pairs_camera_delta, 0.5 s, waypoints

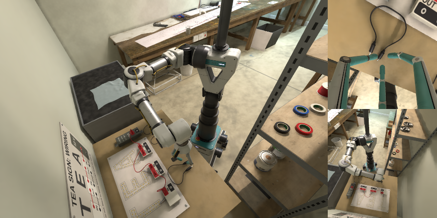R 119 276 820, 18 65 74, -45 -61 65, 31, tips 0 -21 200, 21 11 200, -18 11 199. Base. Camera 835, -11 -69 -72

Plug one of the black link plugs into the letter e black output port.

position x=+0 y=+0 z=+0 rotation rx=-1.2 ry=-1.4 rz=+1.6 grip=-1 thumb thumb_x=+0 thumb_y=-1 thumb_z=+0 index index_x=-2 index_y=-1 index_z=-1 middle middle_x=+0 middle_y=+0 middle_z=+0 | base forward=+0 left=+0 turn_left=+0.0
